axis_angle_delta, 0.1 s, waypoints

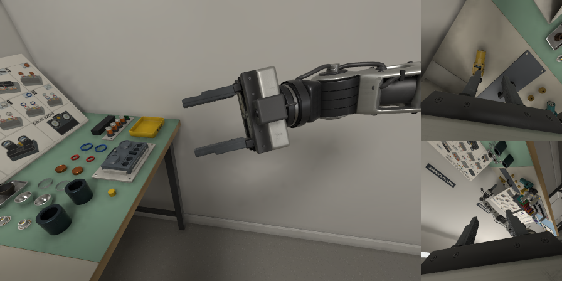R 347 -14 259, -8 98 -16, -52 -17 -83, 60. L 278 640 111, 0 -1 -100, 25 -97 1, 46. Base. Camera 127 -10 397, 80 -9 -59, -11 -99 0

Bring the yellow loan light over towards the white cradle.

right position: -0.5 0.0 -1.7; rotation: 0.31 0.93 -0.19 22.4
left position: -0.7 4.6 -3.6; rotation: 0.58 0.08 0.81 1.1
base: 0.0 0.0 -0.1
